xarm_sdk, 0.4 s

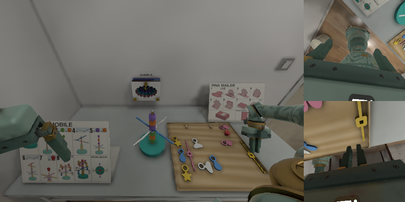R 169 -665 86, -46 28 -84, -50 -87 -1, 13. L 325 123 398, 0 0 -100, 0 -100 0, 110. Base. Head -27 34. Camera 136 -41 615, 73 -38 -57, -46 -89 0
right.set_servo_cartesian([169.0, -664.6, 86.2, -179.3, 32.5, -29.6])
right.set_gripper_position(101)
left.set_servo_cartesian([325.1, 123.5, 398.4, -179.9, 0.2, 0.0])
left.set_gripper_position(850)
base.move(0.0, 0.0, 0.0)
head.move(-27.4, 34.4)

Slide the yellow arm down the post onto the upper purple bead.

right.set_servo_cartesian([150.3, -689.1, 76.2, -179.9, 31.9, -28.4])
left.set_servo_cartesian([325.6, 123.7, 398.2, -179.8, 0.2, 0.0])
